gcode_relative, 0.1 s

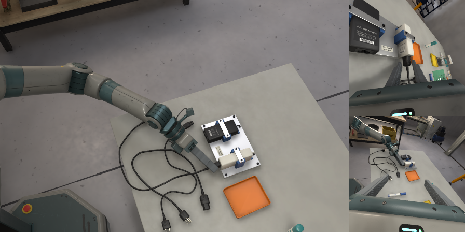R 658 -283 290, 33 75 -57, 94 -28 17, 128. L 750 49 42, 60 -60 -53, 11 -59 80, 35. Camera 532 -347 1199, 10 47 -88, 98 -19 1

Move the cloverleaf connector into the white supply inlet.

T2 G91 G1 X-5.2 Y5.5 Z6.5 A0.3 B0.1 C0.2 S41.5
